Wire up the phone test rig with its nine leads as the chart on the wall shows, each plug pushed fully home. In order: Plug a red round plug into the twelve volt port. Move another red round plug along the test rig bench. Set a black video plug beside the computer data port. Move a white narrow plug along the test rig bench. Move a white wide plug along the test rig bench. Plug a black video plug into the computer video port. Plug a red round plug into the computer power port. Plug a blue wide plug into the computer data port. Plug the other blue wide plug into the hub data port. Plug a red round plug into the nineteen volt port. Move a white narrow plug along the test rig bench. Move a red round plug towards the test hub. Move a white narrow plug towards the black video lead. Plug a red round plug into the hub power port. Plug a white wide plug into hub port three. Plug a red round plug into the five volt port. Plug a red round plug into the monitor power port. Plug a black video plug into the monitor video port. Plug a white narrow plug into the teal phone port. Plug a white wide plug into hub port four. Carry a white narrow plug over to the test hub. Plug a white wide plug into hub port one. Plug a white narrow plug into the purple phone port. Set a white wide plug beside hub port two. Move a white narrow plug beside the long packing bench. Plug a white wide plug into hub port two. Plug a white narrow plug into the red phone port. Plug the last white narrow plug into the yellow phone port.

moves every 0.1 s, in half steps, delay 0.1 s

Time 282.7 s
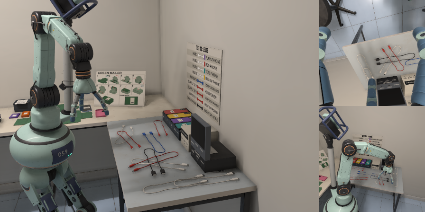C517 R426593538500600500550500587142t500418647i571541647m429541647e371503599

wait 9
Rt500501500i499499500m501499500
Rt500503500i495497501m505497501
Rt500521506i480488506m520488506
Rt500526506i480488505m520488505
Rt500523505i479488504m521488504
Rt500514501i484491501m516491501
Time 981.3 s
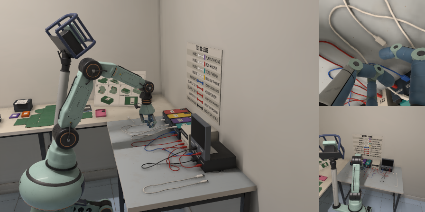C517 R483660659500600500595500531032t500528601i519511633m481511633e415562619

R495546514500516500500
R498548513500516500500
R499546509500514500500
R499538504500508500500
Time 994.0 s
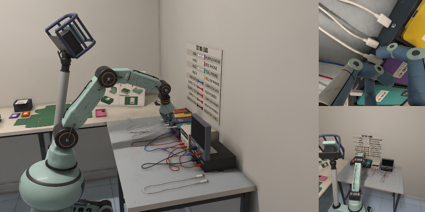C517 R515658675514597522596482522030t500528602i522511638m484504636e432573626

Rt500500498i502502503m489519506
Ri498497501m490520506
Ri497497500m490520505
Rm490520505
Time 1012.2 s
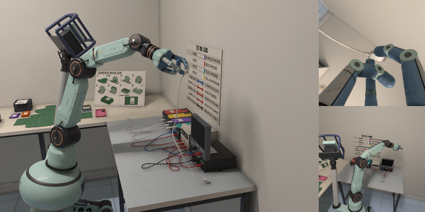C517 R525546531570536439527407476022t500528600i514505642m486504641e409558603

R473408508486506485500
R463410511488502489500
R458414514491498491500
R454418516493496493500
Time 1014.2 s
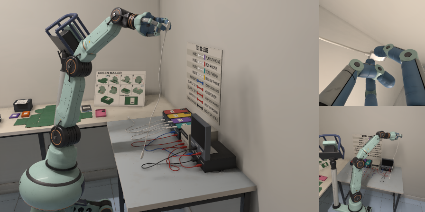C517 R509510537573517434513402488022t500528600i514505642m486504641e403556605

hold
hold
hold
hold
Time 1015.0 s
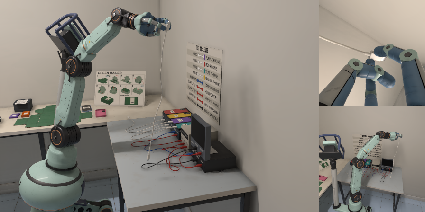C517 R509510537573517434513402488022t500528600i514505642m486504641e403556605

hold
hold
hold
hold
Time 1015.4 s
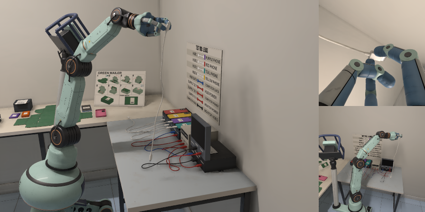C517 R509510537573517434513402488022t500528600i514505642m486504641e403556605

hold
hold
hold
hold
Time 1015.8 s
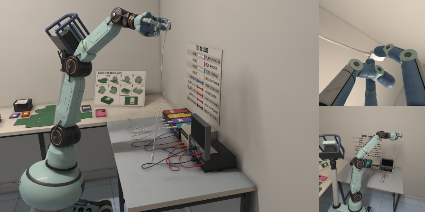C517 R509510537573517434513402488022t500528600i514505642m486504641e403556605

hold
hold
hold
hold
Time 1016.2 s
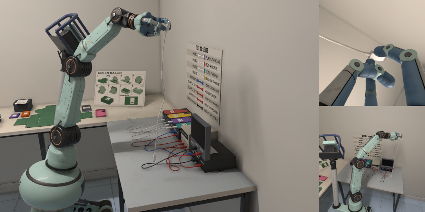C517 R509510537573517434513402488022t500528600i514505642m486504641e403556605

hold
hold
hold
hold
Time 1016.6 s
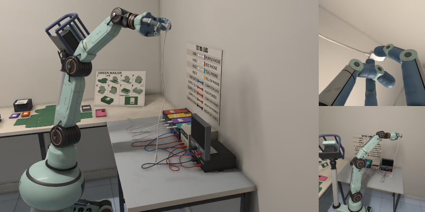C517 R509510537573517434513402488022t500528600i514505642m486504641e403556605

hold
hold
hold
hold
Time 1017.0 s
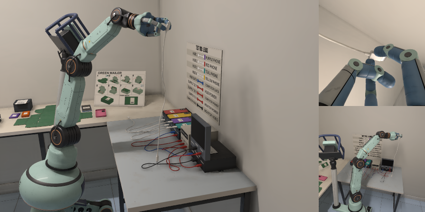C517 R509510537573517434513402488022t500528600i514505642m486504641e403556605

hold
hold
hold
hold
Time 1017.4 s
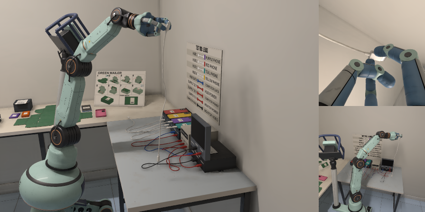C517 R509510537573517434513402488022t500528600i514505642m486504641e403556605

hold
hold
hold
hold
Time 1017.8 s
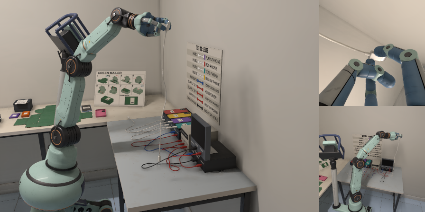C517 R509510537573517434513402488022t500528600i514505642m486504641e403556605

hold
hold
hold
hold
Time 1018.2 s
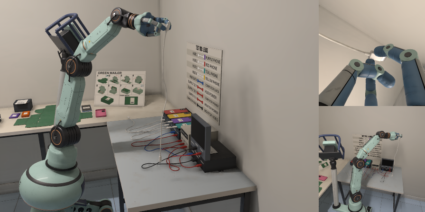C517 R509510537573517434513402488022t500528600i514505642m486504641e403556605

hold
hold
hold
hold
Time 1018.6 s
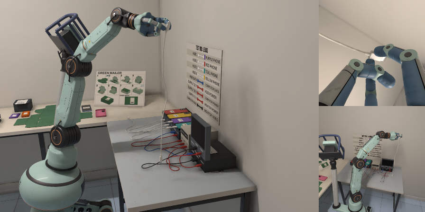C517 R509510537573517434513402488022t500528600i514505642m486504641e403556605

hold
hold
hold
hold
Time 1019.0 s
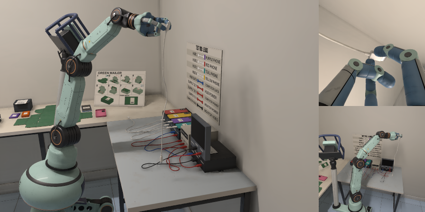C517 R509510537573517434513402488022t500528600i514505642m486504641e403556605

B500501500
B500506500
B501514500
B502522500
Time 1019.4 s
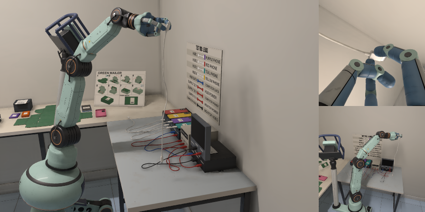C517 R508510538573517434513402488022t500528600i514505642m486504641e403556608

B502528500
B502529501
B502525501
B502519500
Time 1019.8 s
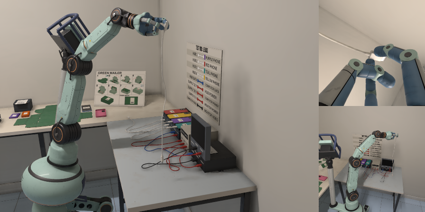C517 R506510550573517434513401489022t500528600i514505642m486504641e401556619

B501510500
hold
hold
hold
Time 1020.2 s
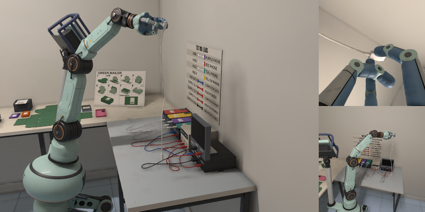C517 R506510554573517434513402488022t500528600i514505642m486504641e400556622

hold
hold
hold
hold
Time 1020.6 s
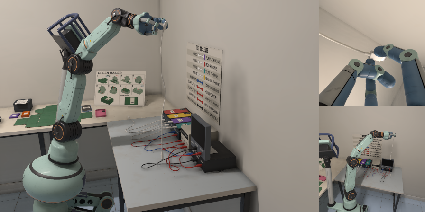C517 R506510554573517434513402489022t500528600i514505642m486504641e400556622

hold
hold
hold
hold
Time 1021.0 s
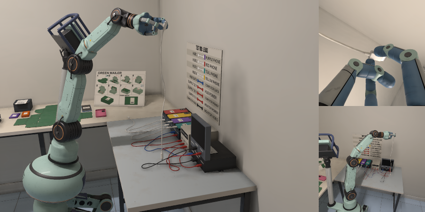C517 R506510554573517434513402488022t500528600i514505642m486504641e400556622

hold
R499500502
R494500518500494500500
R490498537500488500500
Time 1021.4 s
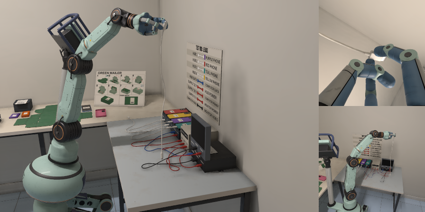C517 R506510554574517435513402489022t500528600i514505642m486504641e399556623

R481498565500480500500
R477498584502474501500
R472498591502472501500
R473498593502472501500
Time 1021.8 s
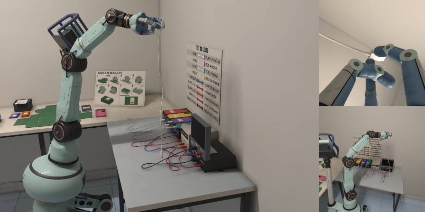C517 R502510570583517447515402491022t500528600i514505642m486504641e387554631

R474498592500470503500
R475498593500470503500
R475498593502470501500
R476498596502470501500
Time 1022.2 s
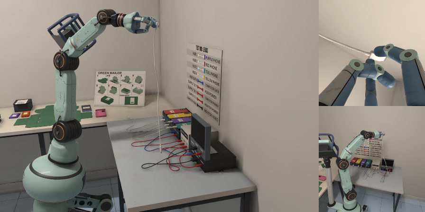C517 R497510590592518466517402494022t500528600i514505642m486504641e376554636

R475498593500470503500
R477500594500470503500
R478500593502470501500
R479500595502470501500
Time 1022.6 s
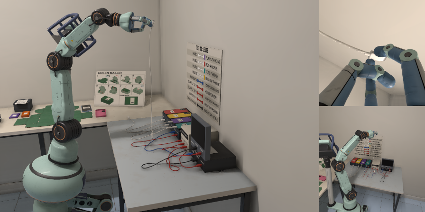C517 R492509611597519486519402498022t500528600i514505642m486504641e366554637

R480500596500470503500
R480500596500470503500
R482502598500468503500
R484504599499468502500
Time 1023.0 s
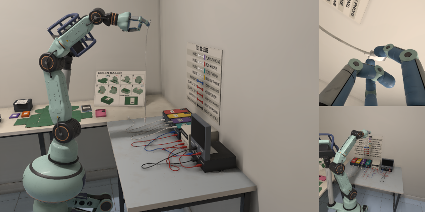C517 R487509632598520508520402502022t500528600i514505642m486504641e360554628

R486504598499470502500
R485504600502470501500
R488506600502474501500
R487506601500476500500
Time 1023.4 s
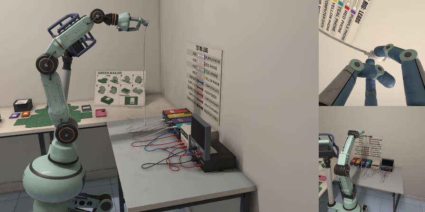C517 R484510653594521528520402506022t500528600i514505642m486504641e364553611

R487506601500476500500
R490506601500476500500
R491508599500476500500
R492510597500476500500
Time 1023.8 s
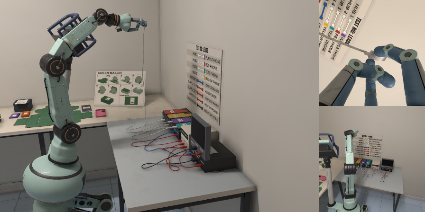C517 R482512674588521543519402509022t500528600i514505642m486504641e376553605

R494510599500476500500
R495510597500476500500
R497510596501476498500
R497512596501476498500
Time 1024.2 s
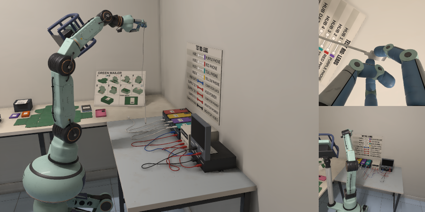C517 R480514693580522556518402512022t500528600i514505642m486504641e383553609

R499512595500476500500
R499510595502476501500
R498512592503478500500
R497510586501480498500
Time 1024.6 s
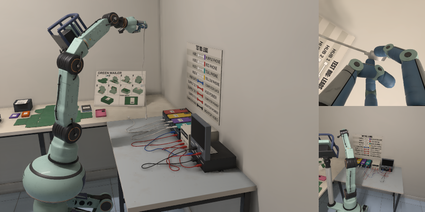C517 R480516717568521570515402515022t500528600i514505642m486504641e392554622

R497508569500482500500
R501506547500488500500
R499502522
hold
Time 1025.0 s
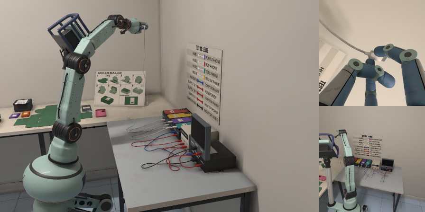C517 R480518731560521577513402517022t500528600i514505642m486504641e397555629

hold
hold
hold
hold
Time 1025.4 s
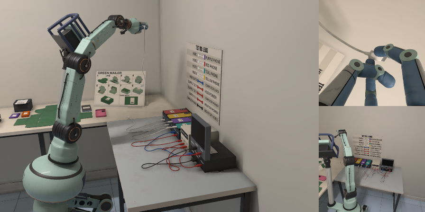C517 R479518731560521577513402517022t500528600i514505642m486504641e397555629

hold
hold
hold
hold
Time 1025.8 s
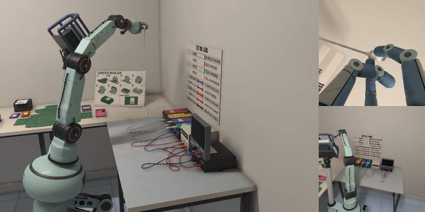C517 R479518731560521577513402517022t500528600i514505642m486504641e397555629

hold
hold
hold
hold
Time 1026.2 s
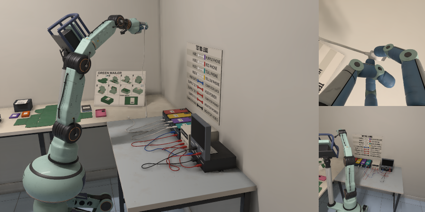C517 R479518731560521577513402517022t500528600i514505642m486504641e397555629

hold
hold
hold
hold
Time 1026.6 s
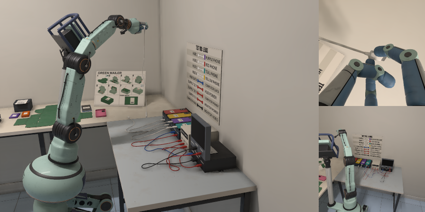C517 R479518731560521577513402517022t500528600i514505642m486504641e397555629

hold
hold
hold
hold
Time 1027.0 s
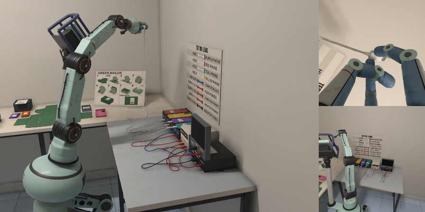C517 R479518731560521577513402517022t500528600i514505642m486504641e397555629

hold
hold
hold
hold
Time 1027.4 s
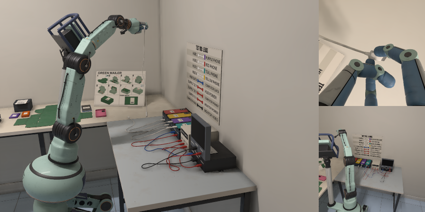C517 R479518731560521577513402517022t500528600i514505642m486504641e397555629

hold
hold
hold
hold
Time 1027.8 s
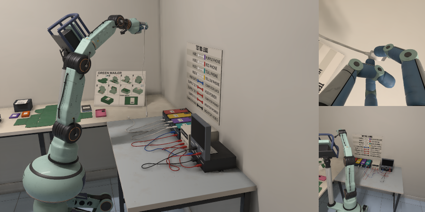C517 R479518731560521577513402517022t500528600i514505642m486504641e397555629

hold
hold
hold
hold
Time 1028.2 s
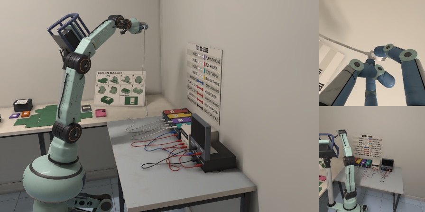C517 R479518731560521577513402517022t500528600i514505642m486504641e397555629

hold
hold
hold
hold
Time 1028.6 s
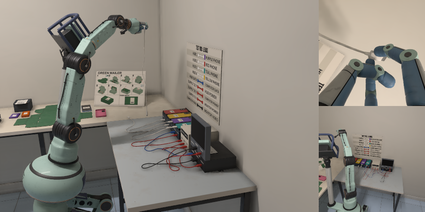C517 R479518731560521577513402517022t500528600i514505642m486504641e397555629

hold
hold
hold
hold
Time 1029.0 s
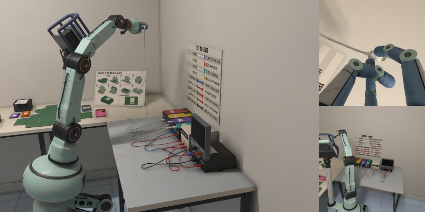C517 R479518731560521577513402517022t500528600i514505642m486504641e397555629

hold
hold
hold
hold
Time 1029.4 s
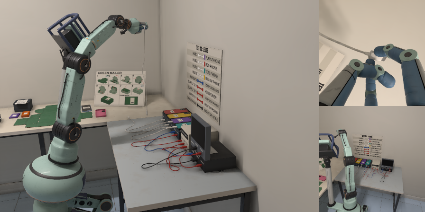C517 R479518731560521577513402517022t500528600i514505642m486504641e397555629

hold
hold
hold
hold
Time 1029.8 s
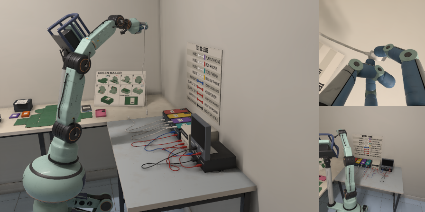C517 R479518731560521577513402517022t500528600i514505642m486504641e397555629

hold
hold
hold
hold
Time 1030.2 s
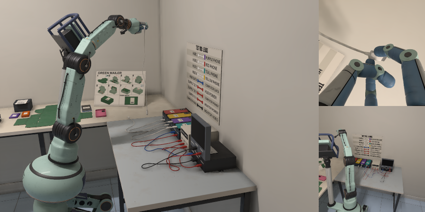C517 R479518731560521577513402517022t500528600i514505642m486504641e397555629

hold
hold
hold
hold
